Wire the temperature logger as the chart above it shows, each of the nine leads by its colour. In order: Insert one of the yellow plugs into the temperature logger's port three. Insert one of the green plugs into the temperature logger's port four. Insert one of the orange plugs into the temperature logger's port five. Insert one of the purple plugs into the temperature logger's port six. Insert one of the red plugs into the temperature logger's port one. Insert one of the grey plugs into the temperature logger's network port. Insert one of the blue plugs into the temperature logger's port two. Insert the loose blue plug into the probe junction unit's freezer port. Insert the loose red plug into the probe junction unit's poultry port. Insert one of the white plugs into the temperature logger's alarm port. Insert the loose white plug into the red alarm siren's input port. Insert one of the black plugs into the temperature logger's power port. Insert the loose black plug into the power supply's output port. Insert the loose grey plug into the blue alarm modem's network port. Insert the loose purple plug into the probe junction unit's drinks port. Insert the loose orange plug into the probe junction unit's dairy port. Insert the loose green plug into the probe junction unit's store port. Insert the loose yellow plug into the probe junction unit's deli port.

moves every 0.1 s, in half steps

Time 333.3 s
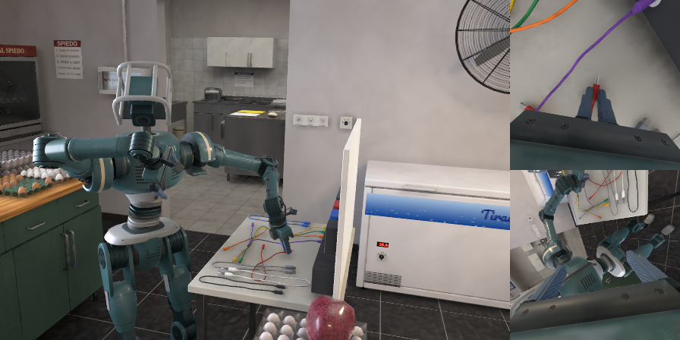C514 R436591583518563576481578440110e355567564 L537686668532594514542499409011e516615734

L491402463500524500500
L485392445500538500500
L482388429502550501500
L475394417502560501500
L469398411499564502500e517486444
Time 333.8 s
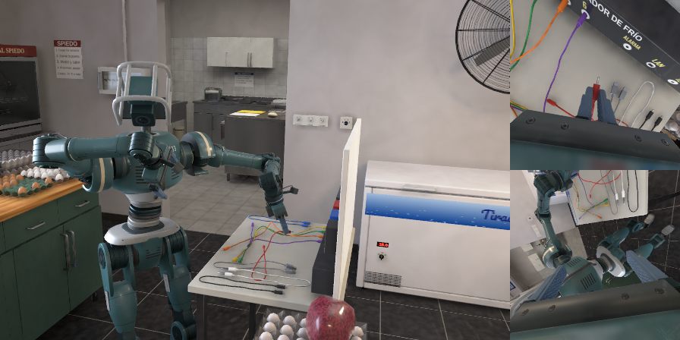C514 R436591583518563576481578440110e355567564 L533658653534594501505500400011e519611727

L466400409499566502500e517482440
L464398412500566500500e516476434
L462392419500566500500e513474432
L466388428500562500500
L468384439498556496500e507450445
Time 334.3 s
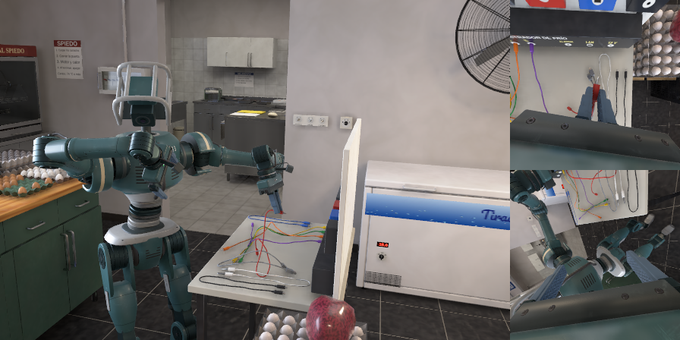C514 R436591583518563576481578440110e355567564 L523630631529594482447500415011e522605710

L470376450492546490500e506434461
L478370464483530482500e500426481
L485364476476516475500e498434492
L490362489467504469500
L492360497462500463500
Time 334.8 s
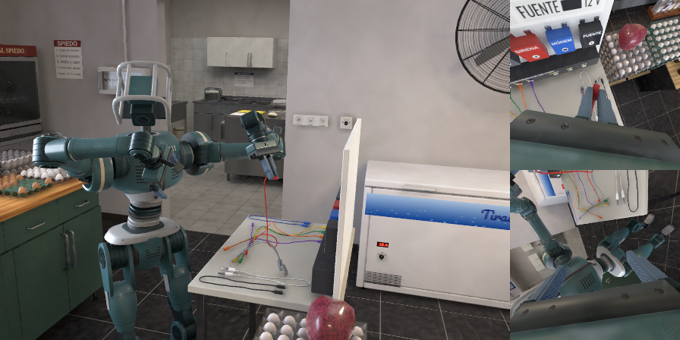C514 R436591583518563576481578440110e355567564 L517594622540582459428500431011e522588705

L492356502458500459500
L491358506458500459500
L493372507462500463500e492464512
L493394507471500472500
L496414507478500479500
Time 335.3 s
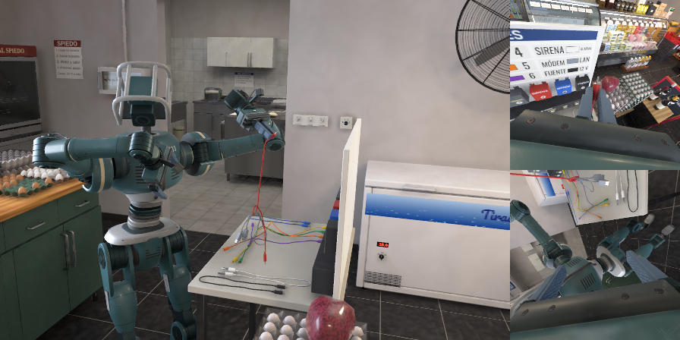C514 R436591583518563576481578440110e355567564 L515559624562546436428500430011e521578706

L497434505484500485500
L498444503487500487500
L496446502487500487500
L496450502488500490500
L497450505488500490500
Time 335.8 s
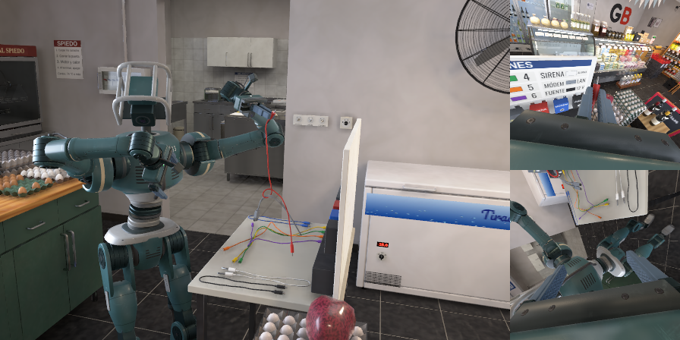C514 R436591583518563576481578440110e355567564 L514543625566529431428500431011e520574706

L497452505489500488500
L495454504490500489500e495484504
L495444504487500487500
L494434506484500485500
L493418507479500481500
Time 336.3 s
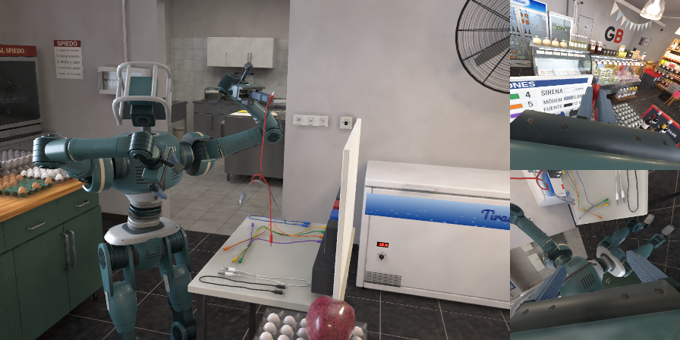C514 R436591583518563576481578440110e355567564 L513529627569513429428500431011e518570705

L492406509478500479500
L492416509481500481500
L493438507485500486500
L495468504491500492500
L499490502
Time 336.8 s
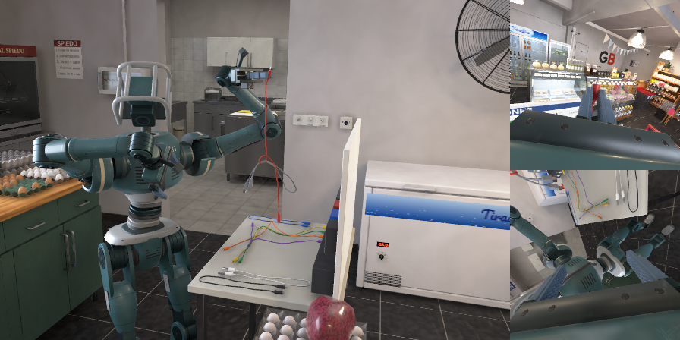C514 R436591583518563576481578440110e355567564 L511511629569493428428499431011e516565703

hold
hold
hold
hold
hold
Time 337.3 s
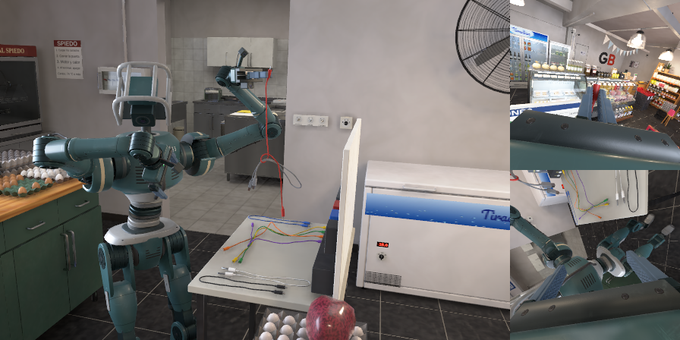C514 R436591583518563576481578440110e355567564 L511511629569492428428500431011e517565704

hold
hold
hold
hold
hold
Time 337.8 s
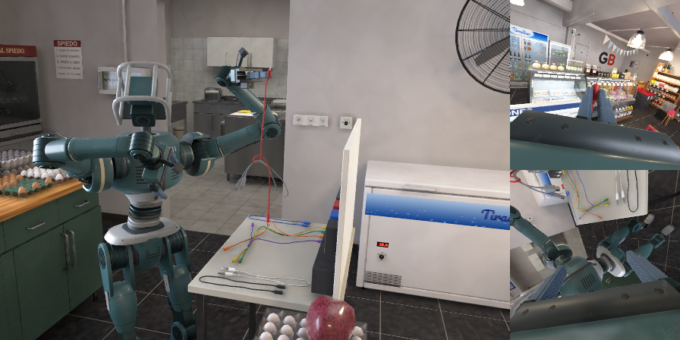C514 R436591583518563576481578440110e355567564 L511511629569492428428500431011e517565704

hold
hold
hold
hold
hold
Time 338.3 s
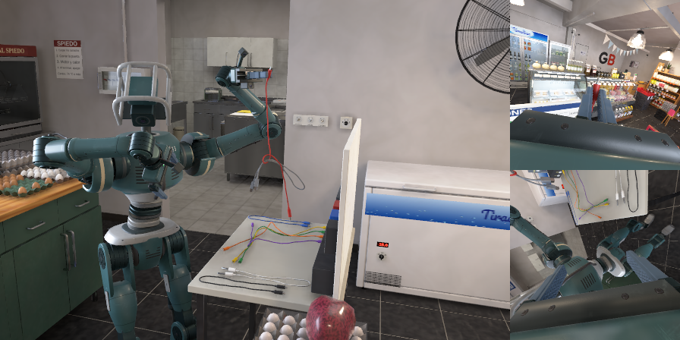C514 R436591583518563576481578440110e355567564 L511511629569492428428500431011e517565704

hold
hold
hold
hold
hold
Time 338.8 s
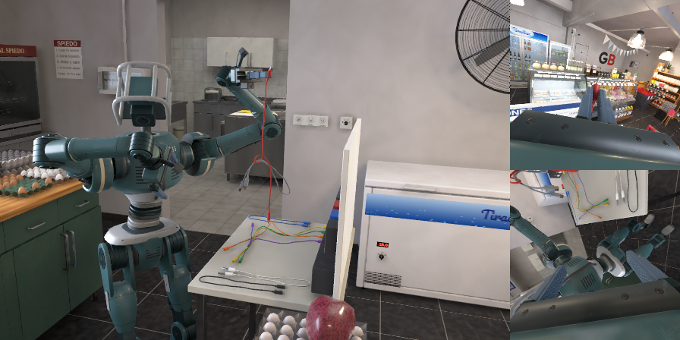C514 R436591583518563576481578440110e355567564 L511511629569492428428500431011e517565704

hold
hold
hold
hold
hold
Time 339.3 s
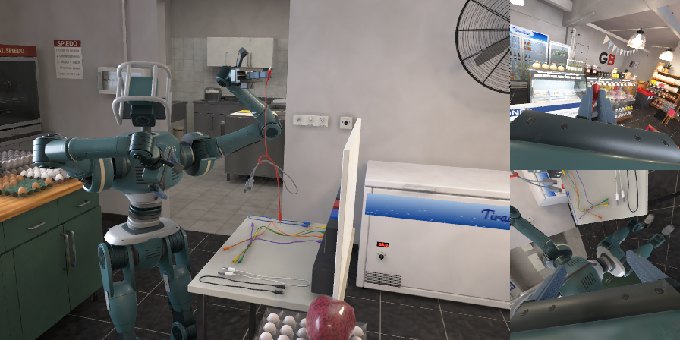C514 R436591583518563576481578440110e355567564 L511511629569492428428500431011e517565704

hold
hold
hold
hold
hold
